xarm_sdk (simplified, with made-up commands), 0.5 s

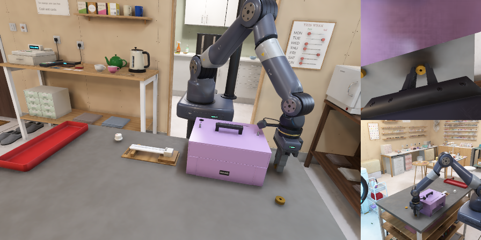R 449 327 891, 0 0 -100, -100 -2 0, 25. Base. Camera 1094 84 1290, -91 -16 -39, -20 98 6
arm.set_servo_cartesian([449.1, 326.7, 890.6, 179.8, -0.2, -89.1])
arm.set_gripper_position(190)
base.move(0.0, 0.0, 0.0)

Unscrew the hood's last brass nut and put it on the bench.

arm.set_servo_cartesian([449.4, 326.5, 884.5, 179.7, -0.3, -89.6])
arm.set_gripper_position(147)
